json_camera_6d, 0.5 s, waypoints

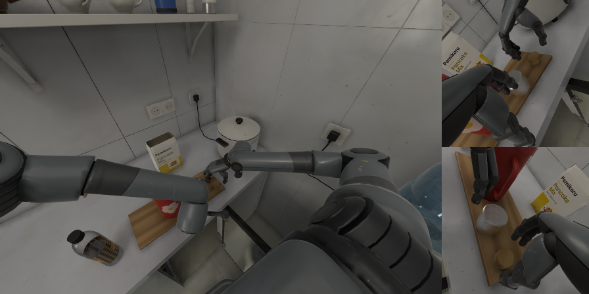R -21 162 718, 1 75 67, -99 -10 12, 59, tips 17 9 123, 27 84 125, 6 84 125, -16 85 121. L -80 254 593, 0 74 67, 20 66 -73, 83, tips 17 3 124, 28 -96 125, 6 -96 125, -17 -97 121. Base. Camera 679, 0 -74 -67
{"right": {"position": [-0.021, 0.162, 0.718], "rotation": [-0.160, 0.657, -0.736, -0.987, -0.102, 0.123], "gripper": 0.059, "thumb": [0.017, 0.009, 0.123], "index": [0.027, 0.084, 0.125], "middle": [0.006, 0.084, 0.125], "ring": [-0.016, 0.085, 0.121]}, "left": {"position": [-0.080, 0.254, 0.593], "rotation": [0.979, -0.132, 0.153, 0.202, 0.656, -0.727], "gripper": 0.083, "thumb": [0.017, 0.003, 0.124], "index": [0.028, -0.096, 0.125], "middle": [0.006, -0.096, 0.125], "ring": [-0.017, -0.097, 0.121]}, "base": [0.000, 0.000, 0.000]}

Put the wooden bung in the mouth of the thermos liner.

{"right": {"position": [-0.024, 0.180, 0.733], "rotation": [-0.161, 0.656, -0.737, -0.987, -0.103, 0.124], "gripper": 0.032, "thumb": [0.017, 0.023, 0.123], "index": [0.026, 0.070, 0.125], "middle": [0.006, 0.070, 0.125], "ring": [-0.015, 0.071, 0.120]}, "left": {"position": [-0.080, 0.254, 0.593], "rotation": [0.979, -0.132, 0.153, 0.202, 0.656, -0.728], "gripper": 0.083, "thumb": [0.017, 0.003, 0.124], "index": [0.028, -0.096, 0.125], "middle": [0.006, -0.096, 0.125], "ring": [-0.017, -0.096, 0.121]}, "base": [0.000, 0.000, 0.000]}
